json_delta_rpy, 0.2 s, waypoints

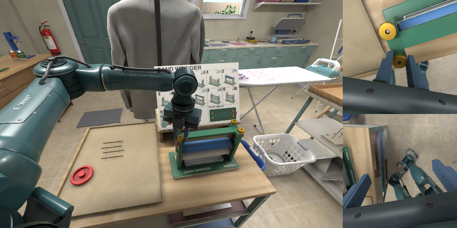R 337 -300 347, 0 0 -100, -69 -72 0, 110. L 442 125 209, 1 1 -100, -1 -100 -1, 24. Base. Head 21 36. Camera 111 32 562, 75 29 -59, 36 -93 0

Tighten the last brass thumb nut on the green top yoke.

{"right": {"position": {"x": 0.0, "y": -0.1, "z": -0.1}}, "left": {"position": {"x": -0.5, "y": -0.4, "z": 0.0}, "rotation": {"roll": 0.0, "pitch": 0.0, "yaw": -0.3}, "grip": 0.00}, "base": {"forward": 0.0, "left": -0.1, "turn_left": 0.0}}
